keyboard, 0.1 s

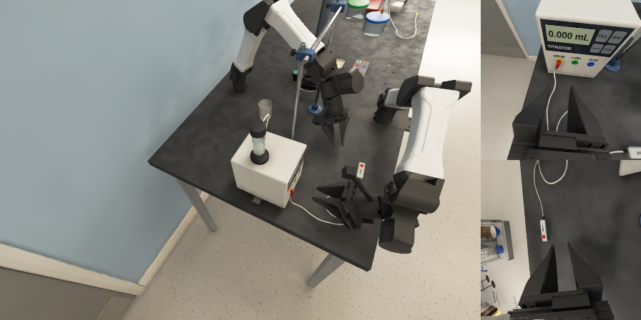R 249 602 472, 26 82 -51, -86 44 27, 24. L 150 581 287, -74 58 34, 50 13 86, 35. Camera 1479, -9 81 58, 99 11 0

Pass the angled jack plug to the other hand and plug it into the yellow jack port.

L> d5 r1 s1
